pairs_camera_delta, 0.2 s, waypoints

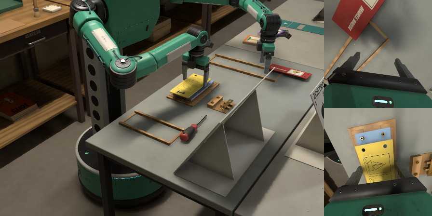R 145 -123 1781, 0 84 54, 82 31 -48, 94. L 474 -198 1866, 0 85 53, -4 53 -85, 104. Base. Camera 897, 0 -85 -53

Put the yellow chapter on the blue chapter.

R: position x=+0 y=+0 z=+0 rotation rx=-0.1 ry=-0.1 rz=-0.1 grip=-4 | L: position x=+96 y=-15 z=+23 rotation rx=+0.4 ry=+15.3 rz=+9.2 | base forward=+0 left=+0 turn_left=+0.0
